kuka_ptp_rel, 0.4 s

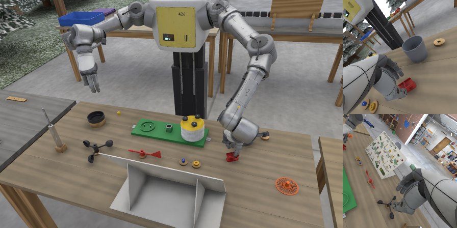R joints 51 62 -38 123 65 -76 35, 625 -216 322, -1 0 -100, 86 50 0, 33, tips 15 26 134, 25 75 135, 7 75 135, -11 44 71. L joints 70 52 -93 61 128 -87 -136, 597 398 61, 0 0 -100, 86 51 0, 35, tips 14 -25 134, 26 -77 135, 7 -77 135, -11 -44 71. Torso joints 796. Base. Camera 1404 446 847, -75 -30 -59, -33 94 -7

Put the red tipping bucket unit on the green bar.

R: PTP_REL {A1 -0.12, A2 0.00, A3 -0.03, A4 0.08, A5 -0.13, A6 0.07, A7 0.03}
R: GRIP(32.7)
L: PTP_REL {A1 -1.28, A2 -2.30, A3 -0.84, A4 -3.47, A5 0.12, A6 0.77, A7 -1.98}
SET_torso({t1 1.1})
